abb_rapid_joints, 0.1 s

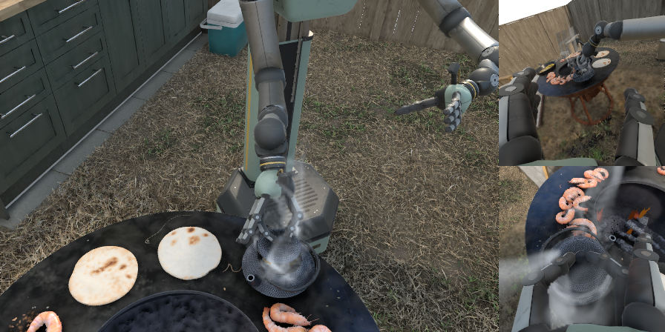R joints 9 -11 26 102 6 -55 64, 635 -405 132, 73 -23 -64, -23 -97 8, 14, tips 0 -18 143, 23 85 143, 0 14 145, -23 85 143. L joints 28 45 -36 97 -47 30 103, 535 59 273, 13 -98 -13, -92 -7 -39, 126, tips 0 76 145, 23 -74 147, 0 -74 147, -23 -74 147. Torso joints 742. Camera 1125 -741 850, -67 35 -66, 43 90 4
T_ROB_R: MoveAbsJ [8.6,-11.0,25.9,102.3,5.7,-55.5,64.1], vmax, fine, tool0;
T_ROB_R: g_MoveTo 14.3;
T_ROB_R: Set_thumb [0.0,-18.2,143.4];
T_ROB_R: Set_index [23.0,84.8,142.6];
T_ROB_R: Set_middle [0.0,13.8,144.8];
T_ROB_R: Set_ring [-23.0,84.7,142.7];
T_ROB_L: MoveAbsJ [27.8,44.5,-35.6,96.9,-47.5,29.5,103.4], vmax, fine, tool0;
T_ROB_L: g_MoveTo 126.1;
T_ROB_L: Set_thumb [0.0,75.8,144.9];
T_ROB_L: Set_index [23.0,-74.1,146.5];
T_ROB_L: Set_middle [0.0,-74.1,146.5];
T_ROB_L: Set_ring [-23.0,-74.1,146.5];
Set_torso [742.5];

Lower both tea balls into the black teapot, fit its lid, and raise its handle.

T_ROB_R: MoveAbsJ [8.6,-11.3,26.0,101.0,5.1,-54.1,64.2], vmax, fine, tool0;
T_ROB_R: g_MoveTo 0.0;
T_ROB_R: Set_thumb [0.0,-0.9,136.0];
T_ROB_R: Set_index [23.0,90.0,139.9];
T_ROB_R: Set_middle [0.0,-11.6,131.7];
T_ROB_R: Set_ring [-23.0,90.0,139.9];
T_ROB_L: MoveAbsJ [27.8,44.5,-35.5,97.0,-47.5,29.5,103.4], vmax, fine, tool0;
